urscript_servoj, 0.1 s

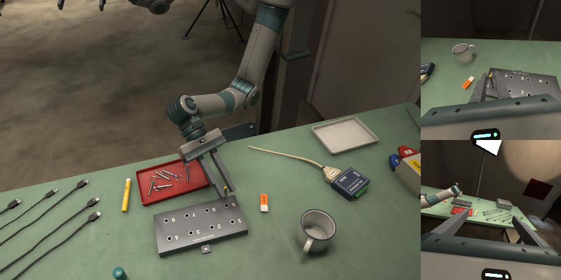R joints 42 24 -11 94 -86 76 -50, 696 -107 398, 25 94 -22, 96 -23 13, 128. L joints 17 4 28 100 124 93 59, 453 642 104, -18 79 -59, 97 23 0, 23. Torso joints 837. Camera 637 1089 786, -22 -67 -71, -93 36 -5
servoj([0.7346, 0.4212, -0.2004, 1.6479, -1.5084, 1.3261, -0.8776]) # right
rq_move(0) # right
servoj([0.2986, 0.0683, 0.4855, 1.7524, 2.1660, 1.6281, 1.0266]) # left
rq_move(208) # left
set_torso([0.837])

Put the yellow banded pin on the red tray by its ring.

servoj([0.2738, 0.0337, 0.4502, 1.8478, 2.1866, 1.6422, 0.9404]) # left
rq_move(228) # left
